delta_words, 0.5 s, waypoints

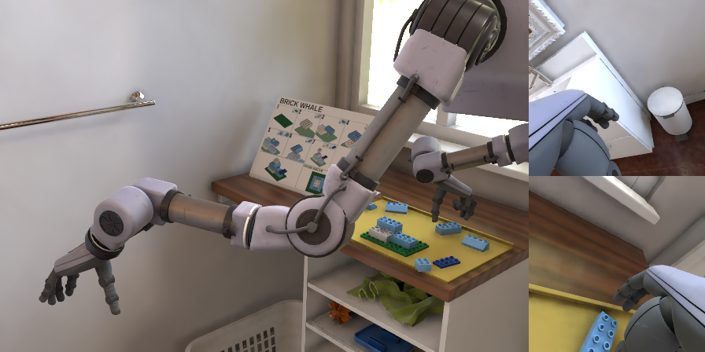R 523 701 1646, 0 100 0, 96 0 28, 76, tips 15 1 125, 25 92 125, 5 92 125, -11 40 65, -27 37 59. L -311 605 1018, 0 100 0, 89 0 -46, 96, tips 15 12 123, 26 -105 124, 5 -106 125, -16 -106 122, -40 -102 103. Base. Camera 758, 0 34 94, 100 -1 0

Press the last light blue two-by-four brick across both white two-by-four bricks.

R left 2 down 8 near 1 tipaway 0 close 1t500500500i500500500m500499500r500500500l500501499 L right 0 B500500500
